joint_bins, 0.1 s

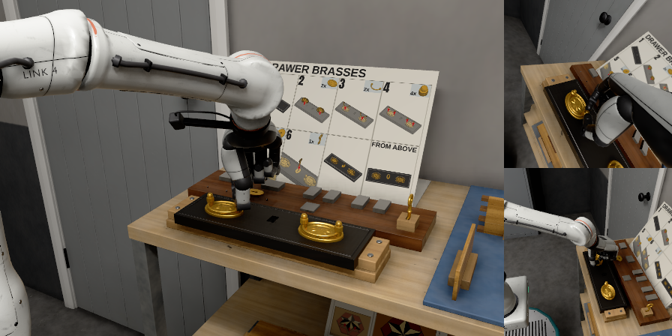R joints 13 -5 112 18 59 -77, 565 -2 60, 0 0 -100, 85 53 0, 0, tips 22 52 155, 28 79 157, 9 63 102, -14 58 91, -31 57 82. Torso joints 308. Base. Camera -158 -458 471, 80 47 -37, 50 -87 -3

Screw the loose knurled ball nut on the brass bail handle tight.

128 128 128 128 128 128 0 128 128 128 128 128 128 128 128 128 128 128 128 128 128 128 128 128 128 128
